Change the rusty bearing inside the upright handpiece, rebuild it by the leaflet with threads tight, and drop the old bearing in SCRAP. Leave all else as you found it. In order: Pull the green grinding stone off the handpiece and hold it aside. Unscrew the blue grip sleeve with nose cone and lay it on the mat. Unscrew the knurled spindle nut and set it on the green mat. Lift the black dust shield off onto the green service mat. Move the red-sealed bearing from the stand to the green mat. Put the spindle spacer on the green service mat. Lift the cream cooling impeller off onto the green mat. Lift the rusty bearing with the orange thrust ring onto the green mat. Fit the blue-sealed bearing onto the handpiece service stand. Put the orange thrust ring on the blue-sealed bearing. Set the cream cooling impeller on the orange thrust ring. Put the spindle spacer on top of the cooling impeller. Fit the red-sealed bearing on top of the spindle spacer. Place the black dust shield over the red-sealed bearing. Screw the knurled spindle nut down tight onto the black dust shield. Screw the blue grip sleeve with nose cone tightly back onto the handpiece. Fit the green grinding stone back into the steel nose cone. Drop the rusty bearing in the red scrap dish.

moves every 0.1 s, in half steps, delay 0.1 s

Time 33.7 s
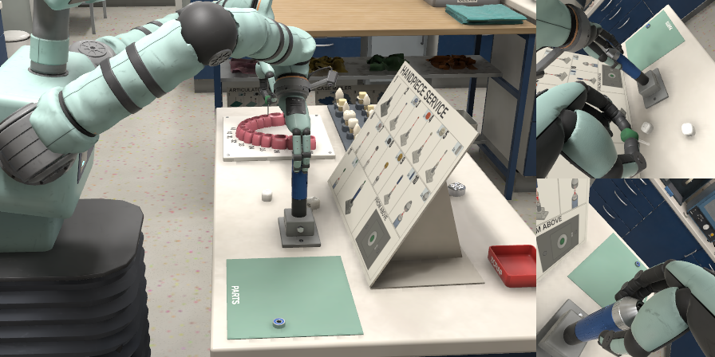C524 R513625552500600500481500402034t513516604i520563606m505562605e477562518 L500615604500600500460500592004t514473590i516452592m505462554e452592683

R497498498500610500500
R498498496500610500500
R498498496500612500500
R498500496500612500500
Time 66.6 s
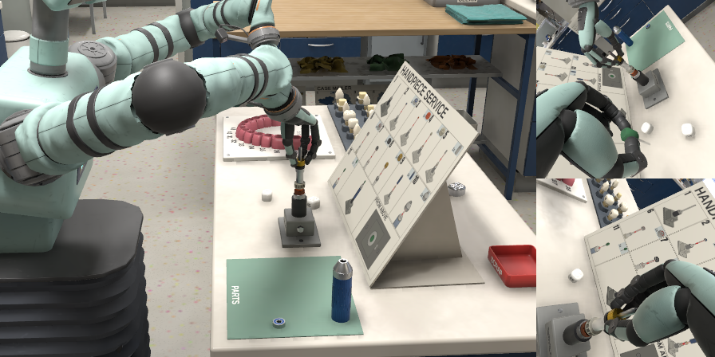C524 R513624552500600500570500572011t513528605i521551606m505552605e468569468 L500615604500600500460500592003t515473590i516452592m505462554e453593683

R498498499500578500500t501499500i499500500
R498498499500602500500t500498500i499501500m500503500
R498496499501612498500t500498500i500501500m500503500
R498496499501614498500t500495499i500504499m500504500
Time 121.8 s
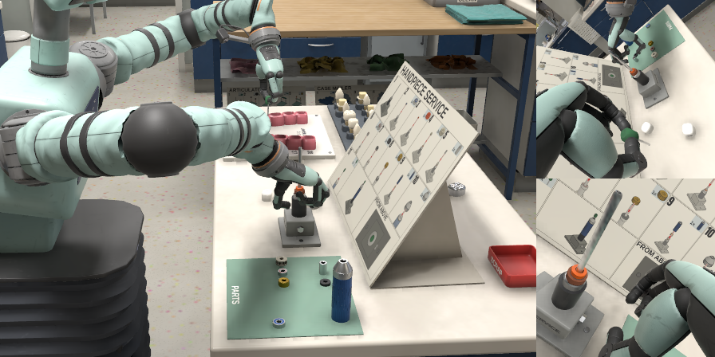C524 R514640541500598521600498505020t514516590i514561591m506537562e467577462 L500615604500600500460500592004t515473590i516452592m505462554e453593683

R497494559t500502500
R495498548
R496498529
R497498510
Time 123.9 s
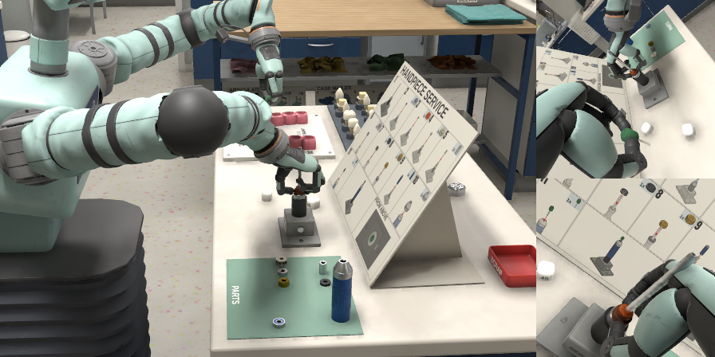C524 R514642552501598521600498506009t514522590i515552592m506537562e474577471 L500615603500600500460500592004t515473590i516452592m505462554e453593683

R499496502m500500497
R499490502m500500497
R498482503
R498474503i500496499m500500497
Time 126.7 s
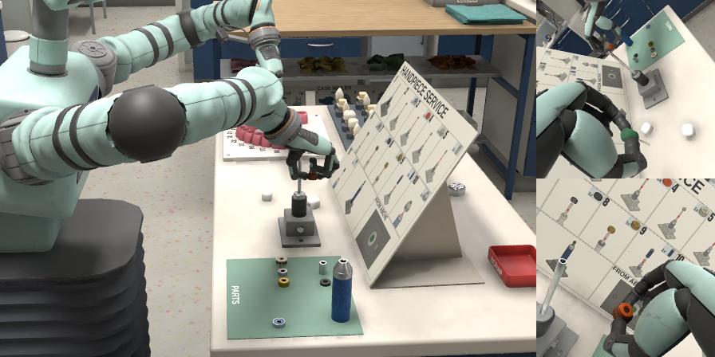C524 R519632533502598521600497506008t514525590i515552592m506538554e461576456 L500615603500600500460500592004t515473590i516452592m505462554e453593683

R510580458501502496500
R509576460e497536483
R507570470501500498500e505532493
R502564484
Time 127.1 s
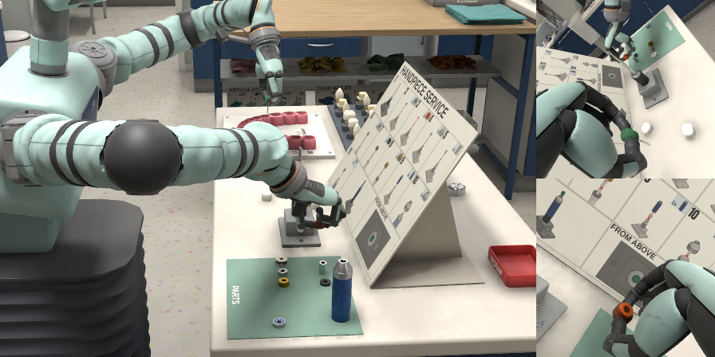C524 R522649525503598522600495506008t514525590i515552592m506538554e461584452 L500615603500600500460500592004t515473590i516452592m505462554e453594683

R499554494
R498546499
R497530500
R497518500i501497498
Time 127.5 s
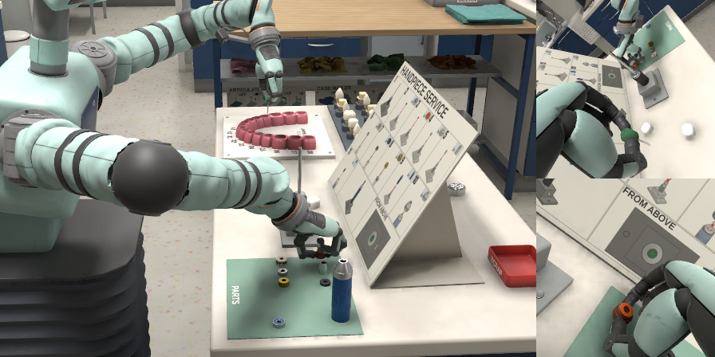C524 R522660524503597522600495506008t514525590i515552592m506538554e463589453 L500615604500600500460500592004t515473590i516452592m505462554e453593683

Rt500501500i500499500
Rt500499500i500501500
Rt500498500i500501500
R497498500t500497500i500502500
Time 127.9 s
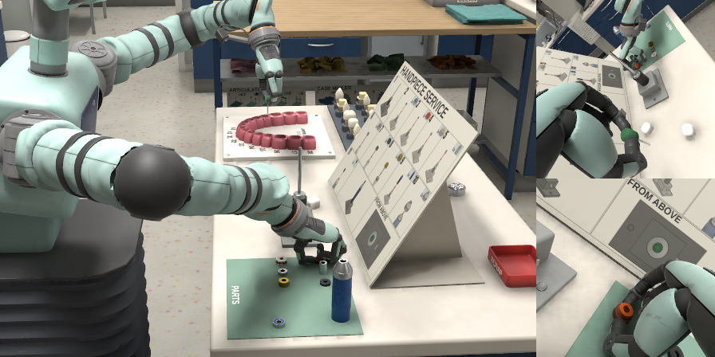C524 R522661524504597522600495506009t514524590i515553593m506538554e463590453 L500615604500600500460500592004t515473590i516452592m505462554e453593683

Rt500497500i500502499
Rt499494501i499507499m500500501
Rt499492500i499507499m500499504
Rt499491500m500500505
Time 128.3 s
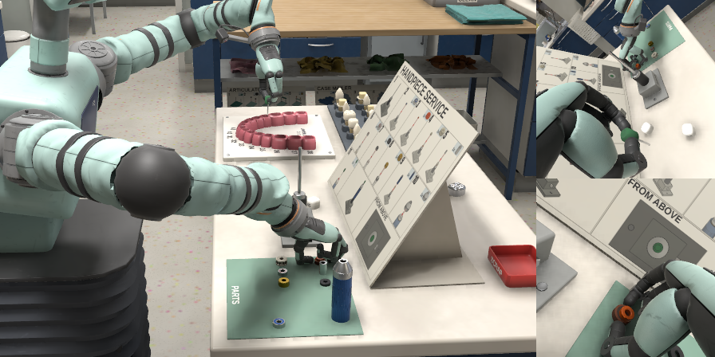C524 R522661524504597522600495506016t514519590i514559592m506537555e463590453 L500615604500600500460500592004t515473590i516452592m505462554e453593683

Rt499493500m500500505
Rt499495500m500500505
Rt500497501
hold
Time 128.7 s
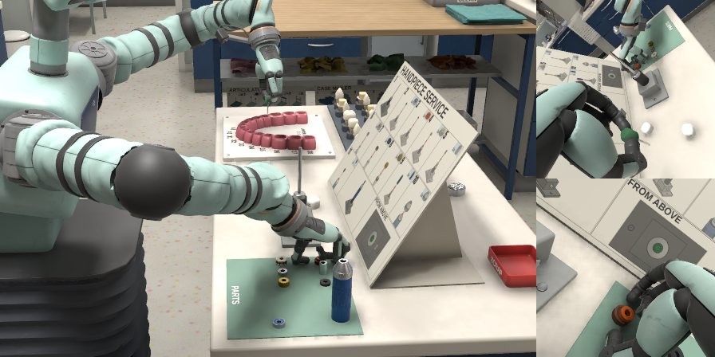C524 R522661524504597522600495506023t513514590i514561591m506537562e463590453 L500615604500600500460500592004t515473590i516452592m505462554e453593683

hold
R498478499t501499500
R497458498
R490452483t500503500
R482456463t500505500
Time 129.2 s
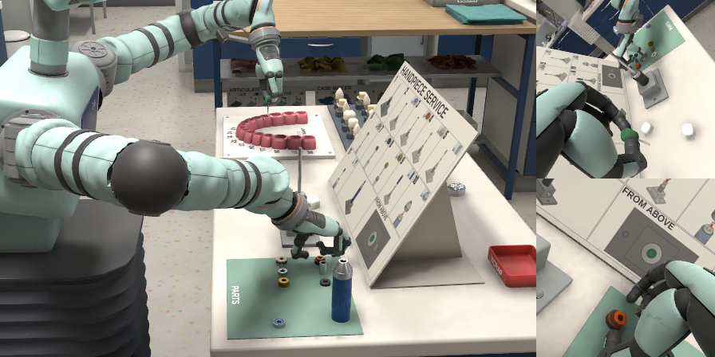C524 R521656523504597522600495506024t514513590i514561591m506537562e460586451 L500615604500600500460500592004t515473590i516452592m505462554e453593683

R471472437499500502500
R463488414
R457496405500500503500t500501500
R455498404
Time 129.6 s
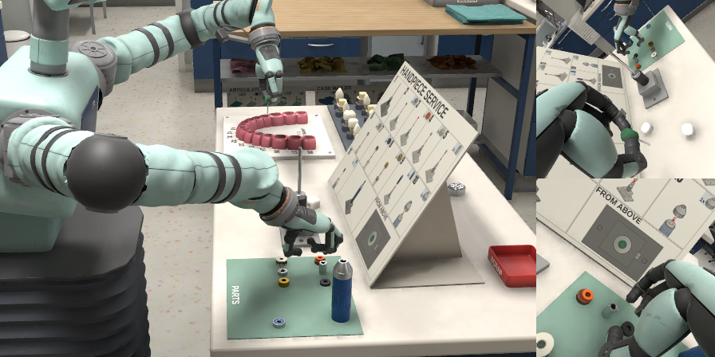C524 R515651508503598522600496506019t514517591i514561591m506537562e443583441 L500615604500600500460500592004t515473590i516452592m505462554e453593683

R457498405498500503500
R460498408
R463506414
R468516428499500502500
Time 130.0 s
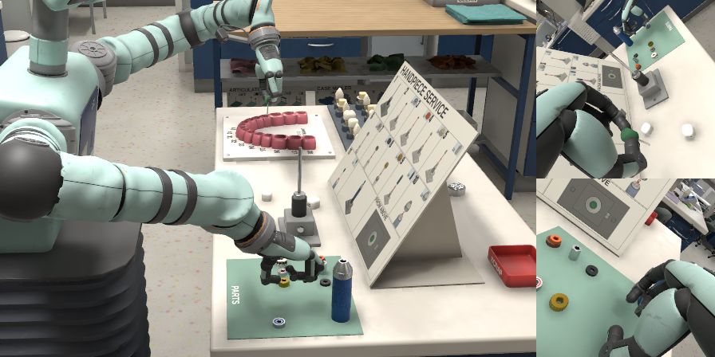C524 R506651487502598521600497506019t514518591i514561591m506537562e424582435 L500615603500600500460500592004t515473590i516452592m505462554e453594682

R478528455
R488536482
R498524496499500502500
hold
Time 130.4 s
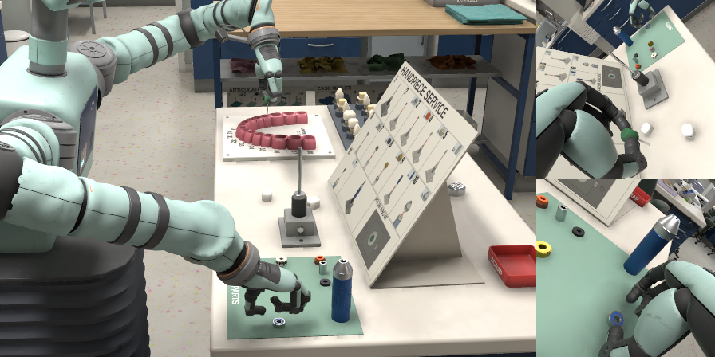C524 R502658478501598521600498506019t514518591i514561591m506537562e421582435 L500615603500600500460500592004t515473590i516452592m505462554e453594682

hold
R496496502
hold
R502504501
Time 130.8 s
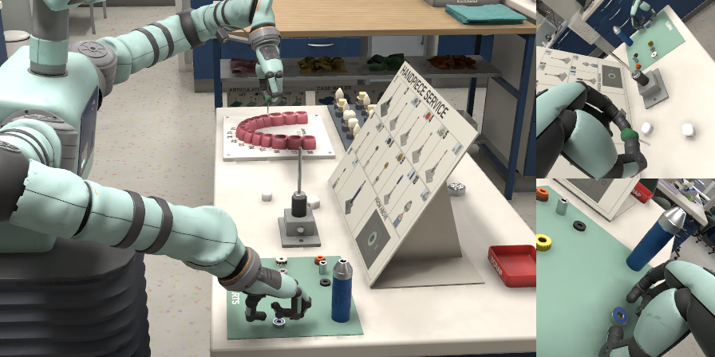C524 R502659479500598521600498506019t514518591i514561591m506537562e422582435 L500615603500600500460500592004t515473590i516452592m505462554e453593682

R504510501
R504512501
R500510500
hold
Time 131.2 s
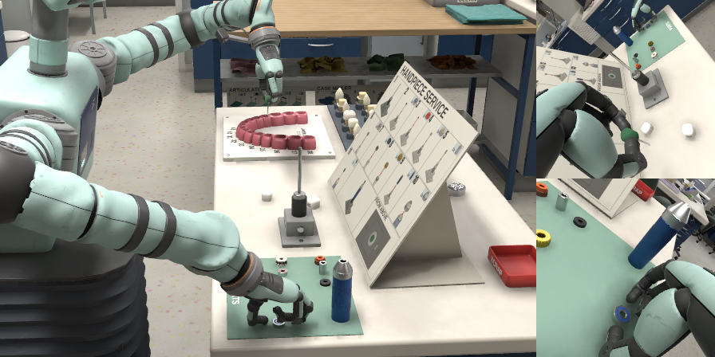C524 R503661479500598521600499506019t514518590i514561591m506537562e424583435 L500615603500600500460500592004t515473590i516452592m505462554e453593682

hold
R499500502t500502500i500497500
Rt500504500i500495500
hold
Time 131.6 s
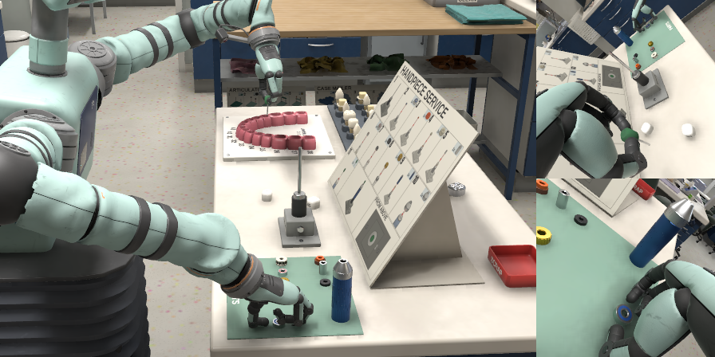C524 R503661479500598520600499506017t514518590i514559591m506537562e424583435 L500615603500600500460500592004t515473590i516452592m505462554e453594682

Ri501495500
Ri501495500
Ri501495500
Rt500504500i500495500
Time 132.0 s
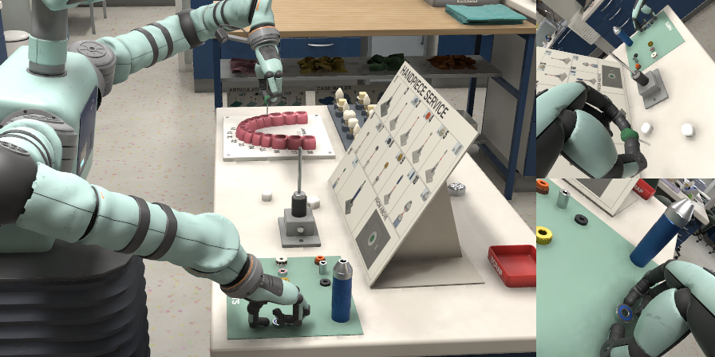C524 R503661479500598520600499506013t514520590i515554591m506537562e424583435 L500615603500600500460500592004t515473590i516452592m505462554e453594682

Ri500495500
Rt500504501i500495500
Rt500500501i500499499
Rt500502499i500498498m500500499
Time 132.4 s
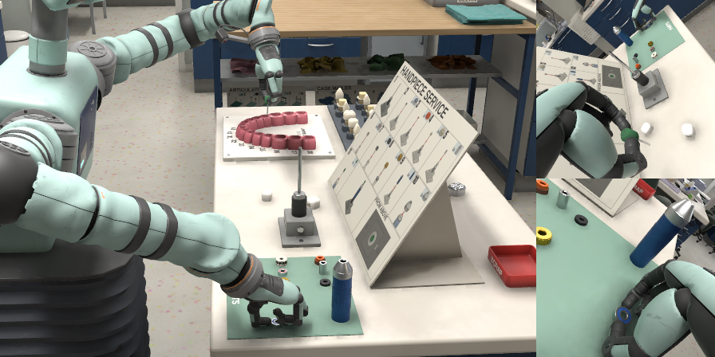C524 R503661479500598520600499506009t514522590i515551592m506537562e424583435 L500615603500600500460500592004t515473590i516452592m505462554e453594682

Rt501503499i501497498m500500497
Rt501504499i501496498
Rm500500497
Rt500502499m500500497
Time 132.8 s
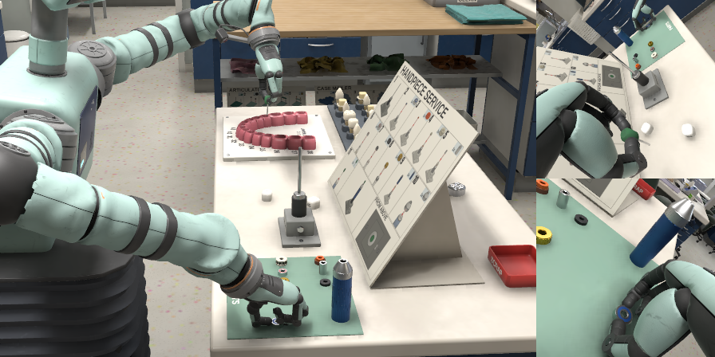C524 R503662479500598520600499506008t515524590i515551591m506537559e424583435 L500615603500600500460500592004t515473590i516452592m505462554e453594682

hold
Rm500500497
R500498500
R500490500
R499478502
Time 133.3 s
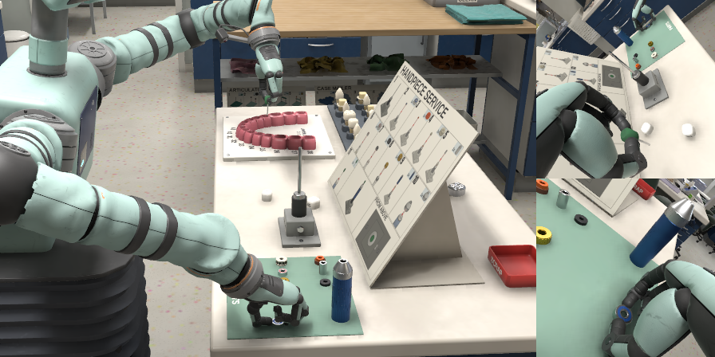C524 R503661478500598521600499506008t515524590i515551592m506537555e424583435 L500615603500600500460500592004t515473590i516452592m505462554e453594682

R499462502t499501500i500496499
R498450506t499500500i500497499
R500440527m500500501
R504434552
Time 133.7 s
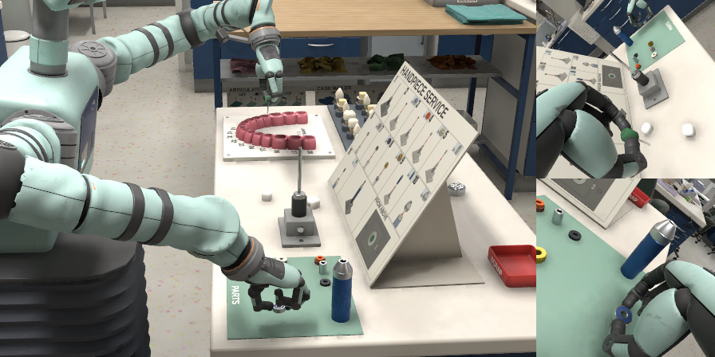C524 R504651481500598520600498506008t514523591i515551592m506537555e421581435 L500615603500600500460500592004t515473590i516452592m505462554e453593683

R508438572
R509446583
R510448586t500502499i501496499e559488517
R510446586t500503499e564484521
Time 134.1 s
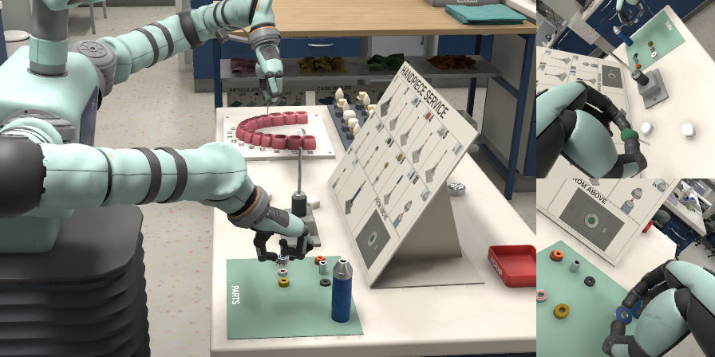C524 R506639498500598520600499506008t514523591i515551592m506537556e430580437 L500615603500600500460500592004t515473590i516452592m505462554e453594682

R510446586i501495498e567484526
R509448587m500500499e570482533
R510448586i501494497e568476539
R510448586t500503498m500500498
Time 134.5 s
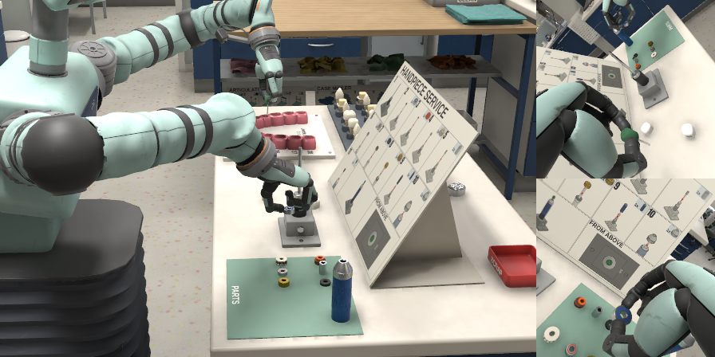C524 R509628517500598520600499506008t514524591i515551592m506537556e444575444 L500615603500600500460500592004t515473590i516452592m505462554e453594682

R510446586
R508448585
R508456585
R508464585
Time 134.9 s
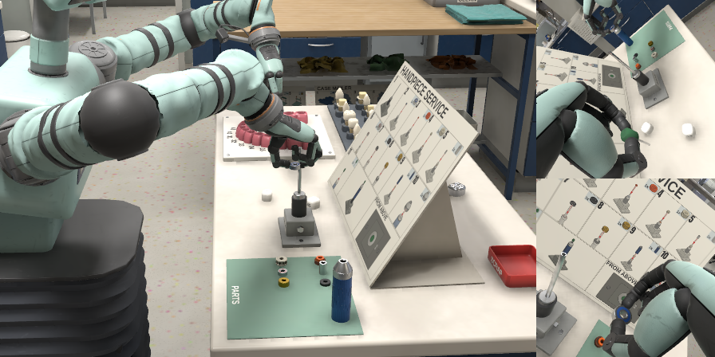C524 R511618536500598520600499505008t515524591i515551592m506537554e458569457 L500615604500600500460500592004t515473590i516452592m505462554e453593682

R509478577
R507494566
R503504547
R501510526
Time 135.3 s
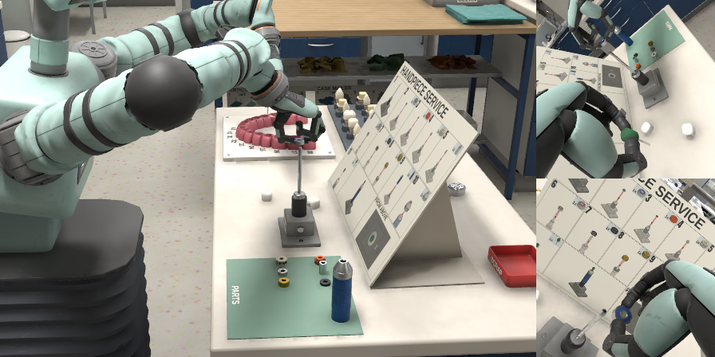C524 R513616551500598520600499506008t515524591i515551592m506537554e467566469 L500615604500600500460500592004t515473590i516452592m505462554e453593683

R499506509t499502499i500495498
R497500500t499501499i500496498m500500501
Rm500500502
hold
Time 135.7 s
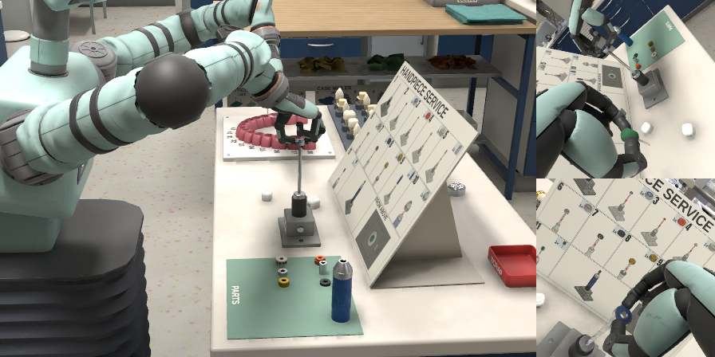C524 R513617552500598520600498506008t514524591i515551592m506537555e468567470 L500615604500600500460500592004t515473590i516452592m505462554e453593683

R498498499
R500502500
R500504500
R498506499
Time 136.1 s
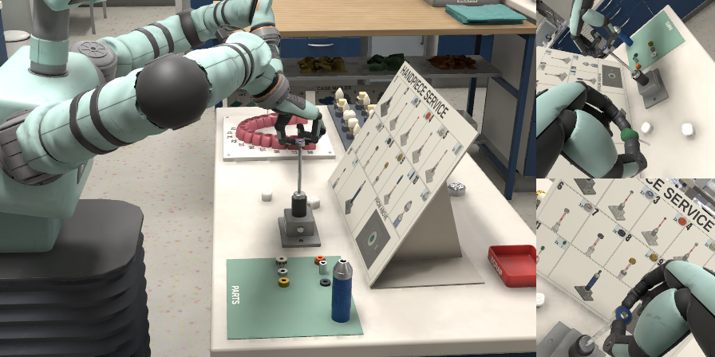C524 R514618552500598520600498506008t514524591i515551592m506537556e468567470 L500615604500600500460500592004t515473590i516452592m505462554e453593683

R498506499
hold
hold
hold
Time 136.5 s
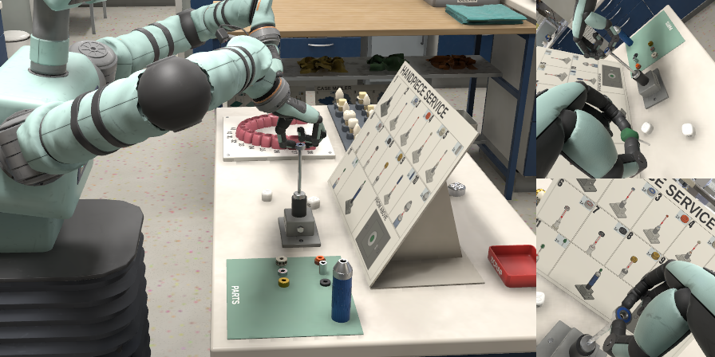C524 R514619552500598520600498506008t514524591i515551592m506537556e469568470 L500615604500600500460500592004t515473590i516452592m505462554e453593683

R497508500
R497520500
R498532499
R498542499
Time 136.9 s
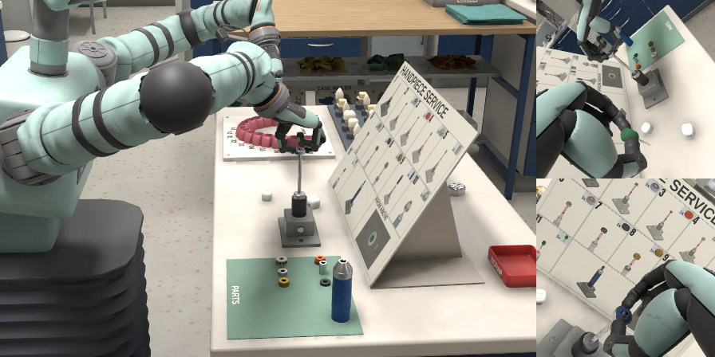C524 R514624552500598520600498506008t514524591i515551592m506537556e470570470 L500615604500600500460500592004t515473590i516452592m505462554e453593683

R498548499
R498550499
R498548499
R498544499
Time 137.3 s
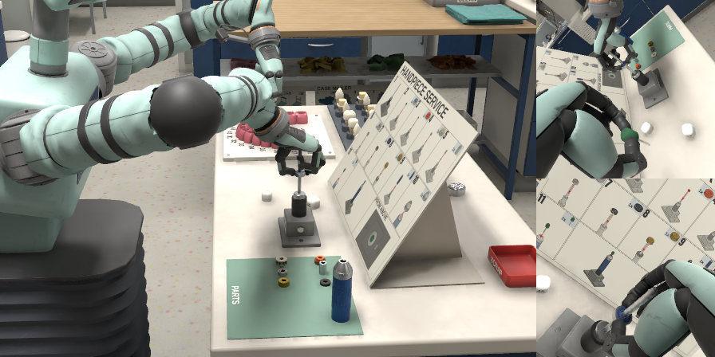C524 R514635552500598520600498506008t514524591i515551592m506537556e473575470 L500615604500600500460500592004t515473590i516452592m505462554e453593683

R498534499
R497524500t500501499i501497499m500500501
Ri500499500
Rt500499500i500501500m500500499
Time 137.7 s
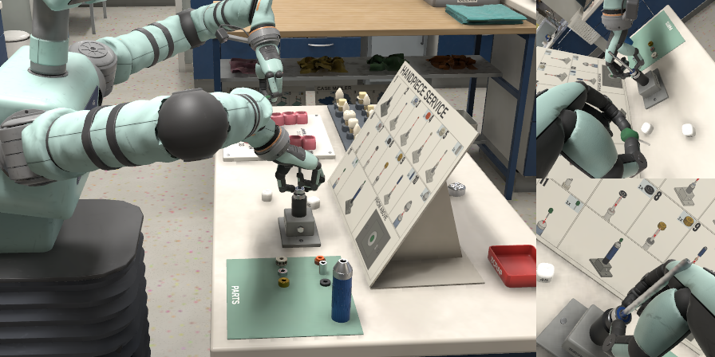C524 R514641552500598521600499506008t514524591i515551592m506537557e474578471 L500615603500600500460500592004t515473590i516452592m505462554e453593683

R497498500i500502500m500500499
Rt500498500i500502500
Rt499497500i499503500
Rt499493501i499507500m500500501
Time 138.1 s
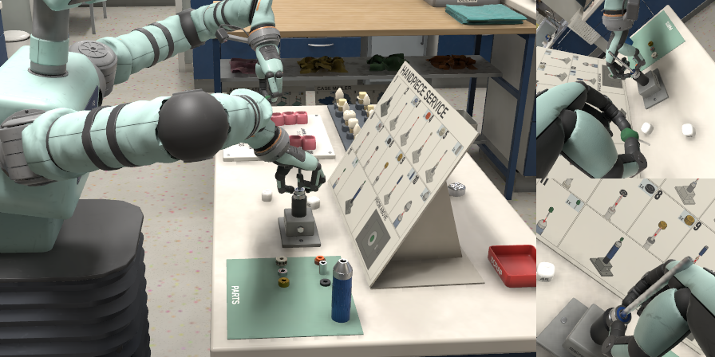C524 R514641552500598521600499506011t514521591i515554593m506537556e474578471 L500615603500600500460500592004t515473590i516452592m505462554e453593683

Rt499494500i499508499m500500504
Rt500497500m500500505
Rt501501499i500503499
Rm499500503
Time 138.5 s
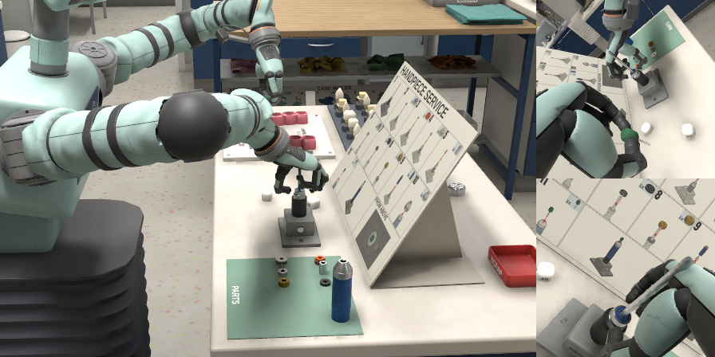C524 R514641552500598521600499506020t514517591i514561591m506537561e474578471 L500615603500600500460500592004t515473590i516452592m505462554e453593683

Rt500501500
hold
Rm500500501
hold
R498496499
R499488487
R499480470
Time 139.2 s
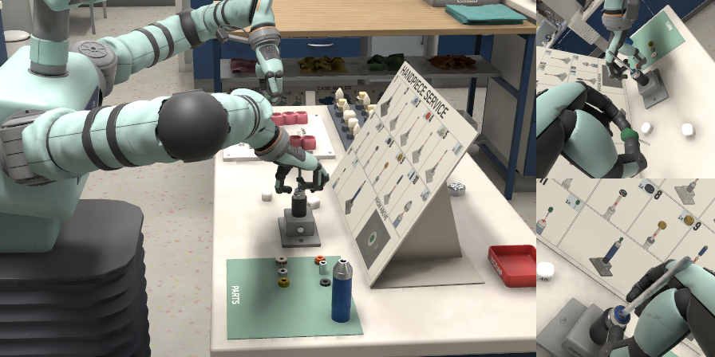C524 R514640551500598521600499506019t514518591i514561591m505537562e473578469 L500615604500600500460500592004t515473590i516452592m505462554e453593683

R502486442
R508500420497500500500
R518520412487500501500e467502460
R528536417476500500500t500503500i500497500e486500485
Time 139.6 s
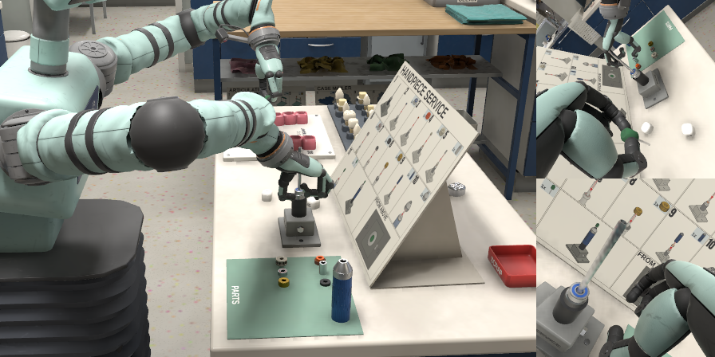C524 R516641535500599517600499506019t514518591i514561591m505537562e466578459 L500615603500600500460500592004t515473590i516452592m505462554e453594683

R528548434473500500500t500502499i500498499
R524554453476500500500t500504499i500496499m500500497
R514550473486500500500t500499500i500500501m500499500
R504540488t500501500i500498500m500500499
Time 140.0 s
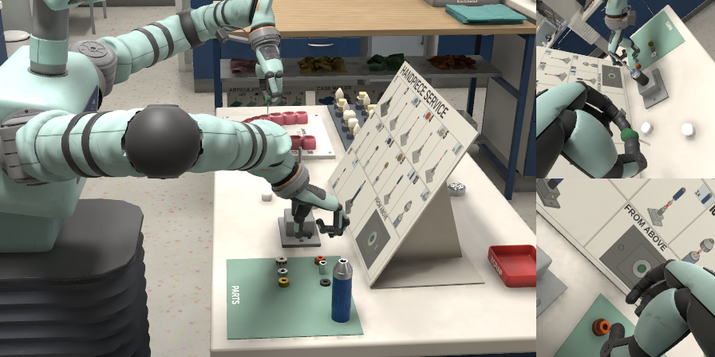C524 R522652524500600501600500506015t514520590i514558591m505537561e467581459 L500615604500600500460500592004t515473590i516452592m505462554e453593683

R498522496i500500501m500500502
Ri500498500m500500501
R497498500t501503499i501496499m500500498
Rt501500500i500500499m500500501
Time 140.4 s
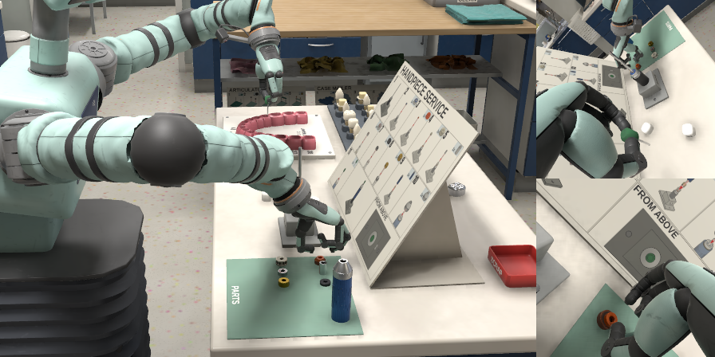C524 R522656523500600500600500506013t514521590i514557591m505536562e467582459 L500615603500600500460500592004t515473590i516452592m505462554e453593683

Ri500501500m500500501
Rt500499501
hold
R499496502
hold
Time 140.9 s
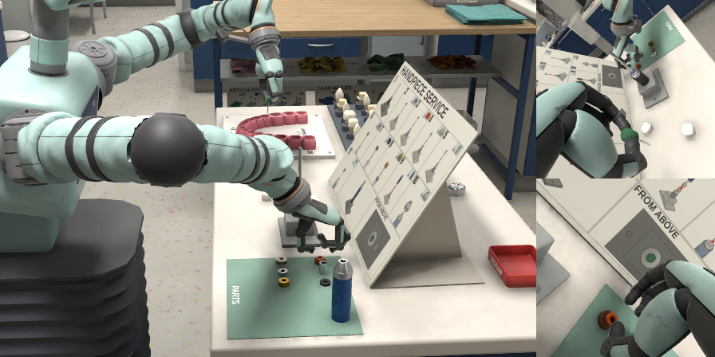C524 R522656523500600500600500506014t514521591i514558591m505536563e467582459 L500615604500600500460500592004t515473590i516452592m505462554e453593683

hold
hold
R497504500
R497512500
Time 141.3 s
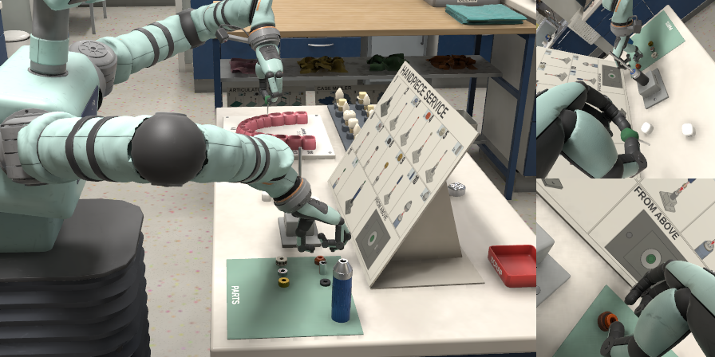C524 R522656523500600500600500506014t514521591i514558591m505536563e468583460 L500615604500600500460500592004t515473590i516452592m505462554e453593683

R498512499
R498510499
hold
hold
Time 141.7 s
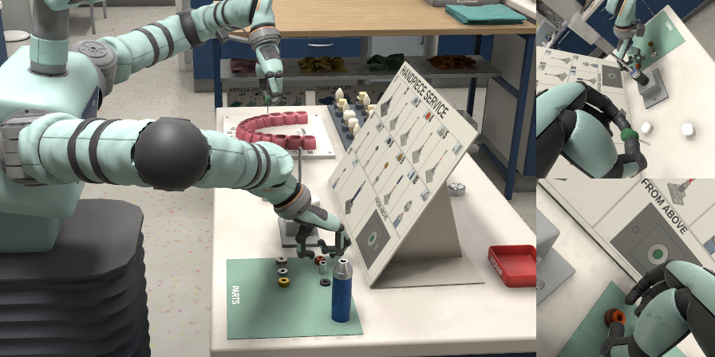C524 R522659523500600500600500506014t514521591i514558591m505536563e468584460 L500615604500600500460500592004t515473590i516452592m505462554e453593683

Rt500503500i500498500
Rt500505500i500495501
Ri500495500
Ri500495500
Ri501494500
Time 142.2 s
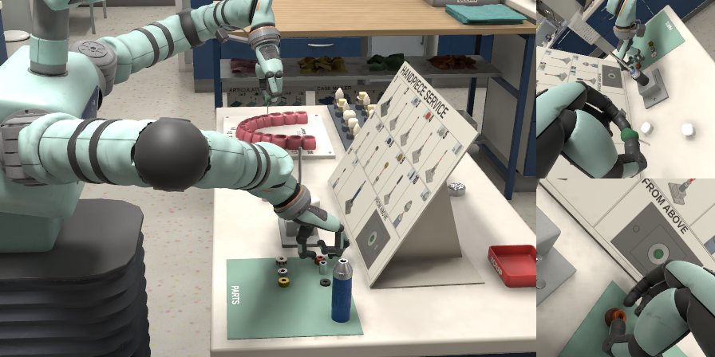C524 R522659523500600500600500506007t514525591i515554592m505536563e468584460 L500615604500600500460500592004t515473590i516452592m505462554e453593683

Rt500501500
Rt500502500i500495500
Rt500503500i500494500
Rt500499499i500498499
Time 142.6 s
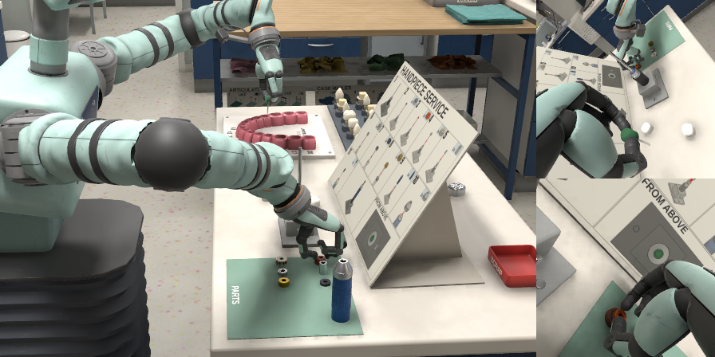C524 R522659523500600500600500506004t514526591i515549592m505536563e468584460 L500615604500600500460500592004t515473590i516452592m505462554e453593683

Rt501501498i501497498m500500499
Rt501503497i501496497m500500497
Ri501497498
Rt500505498i500496498m500500497
